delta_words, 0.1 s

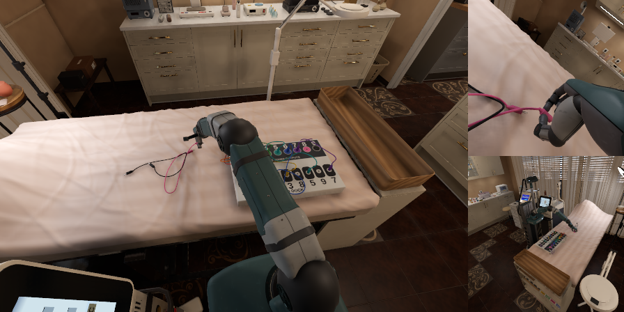R -183 756 740, -10 99 -3, -29 0 96, 4, tips 18 31 106, 19 54 107, 7 45 63. Base. Head -12 49. Camera 798, 0 75 66, 100 0 0

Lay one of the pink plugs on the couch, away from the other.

R left 1 up 47 near 2 ccw 2 tipright 1 close 3t500502499i501496498m500500500 B500500500
